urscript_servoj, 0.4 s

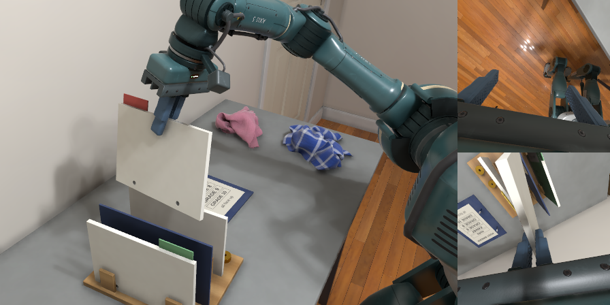R joints 122 20 -97 67 -78 93 -88, 572 -113 322, 32 -2 -95, 67 71 21, 8. L joints 25 128 -2 116 133 -97 19, 273 390 295, 0 0 -100, 0 -100 0, 110. Torso joints 261. Base. Camera 531 490 645, -10 -85 -52, -99 8 7
servoj([2.1347, 0.3416, -1.7013, 1.1711, -1.3609, 1.6280, -1.5386]) # right
rq_move(237) # right
servoj([0.4369, 2.2282, -0.0331, 2.0260, 2.3154, -1.6856, 0.3386]) # left
rq_move(0) # left
set_torso([0.261])
set_base([0.000, 0.000, 0.0000])

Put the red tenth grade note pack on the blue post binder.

servoj([2.1543, 0.6076, -1.6441, 1.2997, -1.2400, 1.5137, -1.1177]) # right
rq_move(254) # right
servoj([0.4399, 2.2261, -0.0370, 2.0301, 2.3128, -1.6833, 0.3400]) # left
set_torso([0.262])
